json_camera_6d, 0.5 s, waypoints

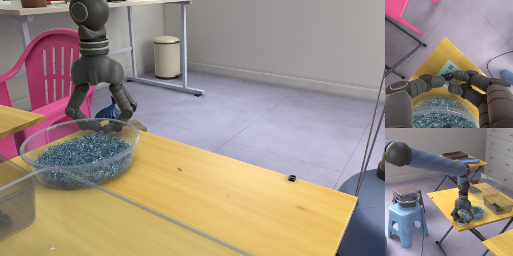R -203 4 780, 1 91 40, 100 -3 5, 10, tips 0 -20 158, 15 17 160, -15 9 159. Camera 877, -1 -91 -40
{"arm": {"position": [-0.203, 0.004, 0.780], "rotation": [-0.056, -0.403, 0.913, 0.998, -0.032, 0.047], "gripper": 0.010, "thumb": [0.000, -0.020, 0.158], "index": [0.015, 0.017, 0.160], "middle": [-0.015, 0.009, 0.159]}}

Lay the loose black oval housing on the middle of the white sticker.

{"arm": {"position": [-0.203, 0.012, 0.783], "rotation": [-0.055, -0.403, 0.913, 0.998, -0.032, 0.046], "gripper": 0.008, "thumb": [0.000, -0.018, 0.157], "index": [0.015, 0.015, 0.159], "middle": [-0.015, 0.010, 0.159]}}
